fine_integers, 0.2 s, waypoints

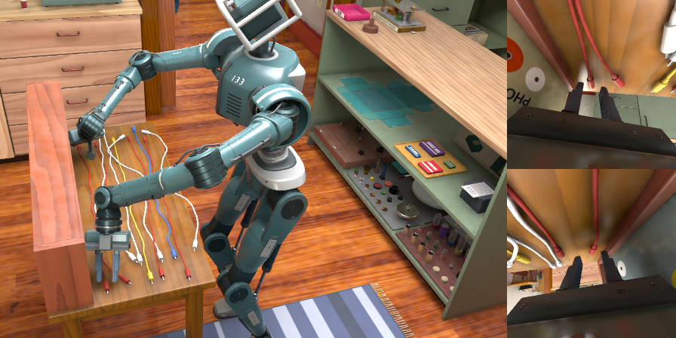R 568 -302 903, 19 -68 -71, 96 27 0, 36. L 568 366 902, 17 55 -82, -95 30 0, 30. Base. Camera 618 1392 1979, -32 -75 -58, -94 35 7
56823,-30232,90285,14802,19466,-6114,3550,56832,36634,90202,-15401,21028,4860,2980,0,0,0

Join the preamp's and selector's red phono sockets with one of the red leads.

57059,-30746,88285,14861,19439,-6057,3550,57158,36940,88402,-15278,21103,4873,2980,14,-17,4
